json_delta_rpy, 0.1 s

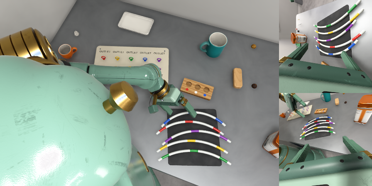R 352 -235 988, 29 78 -55, 91 -41 -9, 110. L 359 112 970, 33 -63 -71, -42 57 -71, 110. Base. Camera 123 -71 1823, 15 36 -92, 88 -47 -4

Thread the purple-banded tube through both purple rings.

{"left": {"position": {"x": 2.0, "y": -8.2, "z": -0.3}, "rotation": {"roll": 4.8, "pitch": -6.2, "yaw": -8.8}}}
